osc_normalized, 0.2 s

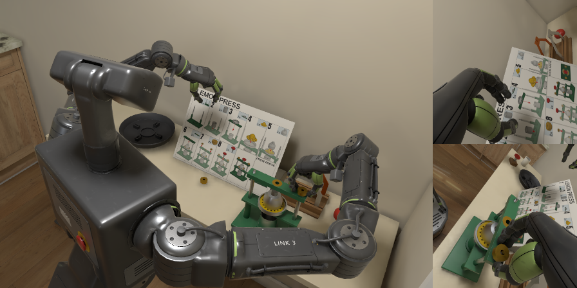R 517 -188 238, 0 0 -100, -22 98 0, 31, tips 14 24 124, 24 70 126, 6 70 125, -9 40 66, -21 39 60. L 521 238 334, 31 2 -95, -73 64 -23, 34, tips 14 -22 124, 24 -71 125, 6 -71 125, -10 -40 66, -21 -39 60. Base. Camera -208 -533 977, 56 55 -62, 73 -68 7

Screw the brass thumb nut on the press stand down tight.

[0.003, 0.001, -0.001, 0.000, 0.000, 0.000, 0.84, 0.005, 0.062, 0.000, -0.006, -0.038, 0.000, 0.000, -0.069, 0.000, 0.000, 0.000, 0.000, 0.000, 0.000, 0.000, 0.003, 0.001, -0.002, 0.000, 0.000, 0.000, 0.28, 0.000, 0.000, 0.000, 0.000, 0.000, 0.000, 0.000, 0.000, 0.000, 0.000, 0.000, 0.000, 0.000, 0.000, 0.000, 0.000, 0.000, 0.000]
